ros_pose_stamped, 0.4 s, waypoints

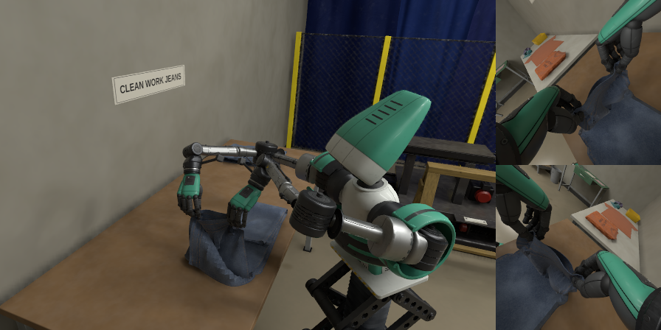R 542 -279 998, -12 5 -99, 41 91 0, 0, tips 20 49 121, 23 60 127, 4 54 124, -12 51 122, -28 52 109. L 425 -189 999, 7 -10 -99, -87 -49 -1, 0, tips 19 -51 120, 22 -63 127, 4 -53 124, -12 -52 122, -27 -53 109. Base. Camera 715 747 1620, -30 -87 -39, -95 31 4
right_pose: {position: {x: 0.5415, y: -0.2791, z: 0.9984}, orientation: {x: -0.209, y: -0.976, z: -0.011, w: 0.063}}
right_gripper: {position: 0.0000}
right_thumb: {thumb_x: 0.0195, thumb_y: 0.0491, thumb_z: 0.1213}
right_index: {index_x: 0.0225, index_y: 0.0605, index_z: 0.1271}
right_middle: {middle_x: 0.0040, middle_y: 0.0538, middle_z: 0.1237}
right_ring: {ring_x: -0.0121, ring_y: 0.0509, ring_z: 0.1216}
right_little: {little_x: -0.0279, little_y: 0.0522, little_z: 0.1094}
left_pose: {position: {x: 0.4255, y: -0.1886, z: 0.9990}, orientation: {x: 0.863, y: -0.502, z: 0.054, w: 0.026}}
left_gripper: {position: 0.0000}
left_thumb: {thumb_x: 0.0187, thumb_y: -0.0508, thumb_z: 0.1197}
left_index: {index_x: 0.0218, index_y: -0.0634, index_z: 0.1270}
left_middle: {middle_x: 0.0036, middle_y: -0.0532, middle_z: 0.1239}
left_ring: {ring_x: -0.0124, ring_y: -0.0515, ring_z: 0.1217}
left_little: {little_x: -0.0271, little_y: -0.0533, little_z: 0.1091}
base: {forward: 0.0000, left: 0.0000, turn_left: 0.000}

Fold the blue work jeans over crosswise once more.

right_pose: {position: {x: 0.5409, y: -0.2792, z: 0.9990}, orientation: {x: -0.209, y: -0.976, z: -0.011, w: 0.063}}
right_thumb: {thumb_x: 0.0176, thumb_y: 0.0591, thumb_z: 0.1169}
right_index: {index_x: 0.0204, index_y: 0.0433, index_z: 0.1208}
right_middle: {middle_x: 0.0042, middle_y: 0.0531, middle_z: 0.1224}
right_ring: {ring_x: -0.0120, ring_y: 0.0507, ring_z: 0.1216}
right_little: {little_x: -0.0278, little_y: 0.0522, little_z: 0.1094}
left_pose: {position: {x: 0.4248, y: -0.1886, z: 0.9994}, orientation: {x: 0.863, y: -0.502, z: 0.055, w: 0.026}}
left_thumb: {thumb_x: 0.0170, thumb_y: -0.0573, thumb_z: 0.1169}
left_index: {index_x: 0.0202, index_y: -0.0466, index_z: 0.1215}
left_middle: {middle_x: 0.0047, middle_y: -0.0519, middle_z: 0.1226}
left_ring: {ring_x: -0.0124, ring_y: -0.0523, ring_z: 0.1217}
left_little: {little_x: -0.0270, little_y: -0.0532, little_z: 0.1091}
base: {forward: -0.0576, left: -0.0685, turn_left: -0.001}
